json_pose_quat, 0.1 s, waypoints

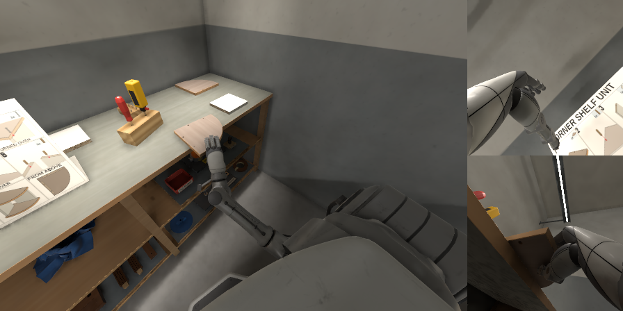R 634 -249 11, 93 -37 0, 0 0 100, 12, tips 16 37 134, 26 64 134, 7 65 135, -11 65 131. L 643 498 356, 69 32 -65, -68 -2 -73, 104, tips 9 10 133, 25 -112 135, 7 -113 135, -11 -113 131. Base. Head -33 45. Camera 122 -42 479, 59 -38 -71, -54 -84 0
{"right": {"position": [0.634, -0.249, 0.011], "rotation": [0.585, 0.586, 0.397, 0.396], "gripper": 0.012, "thumb": [0.016, 0.037, 0.134], "index": [0.026, 0.064, 0.134], "middle": [0.007, 0.065, 0.135], "ring": [-0.011, 0.065, 0.131]}, "left": {"position": [0.643, 0.498, 0.356], "rotation": [0.380, -0.694, 0.586, -0.173], "gripper": 0.104, "thumb": [0.009, 0.010, 0.133], "index": [0.025, -0.112, 0.135], "middle": [0.007, -0.113, 0.135], "ring": [-0.011, -0.113, 0.131]}, "base": [0.000, 0.000, 0.000], "head": [-0.572, 0.793]}

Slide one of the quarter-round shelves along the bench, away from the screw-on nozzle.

{"right": {"position": [0.641, -0.248, 0.011], "rotation": [0.610, 0.610, 0.360, 0.357], "gripper": 0.000, "thumb": [0.019, 0.074, 0.116], "index": [0.023, 0.046, 0.127], "middle": [0.006, 0.055, 0.130], "ring": [-0.011, 0.057, 0.129]}, "left": {"position": [0.643, 0.498, 0.357], "rotation": [0.382, -0.694, 0.584, -0.175]}, "head": [-0.564, 0.791]}
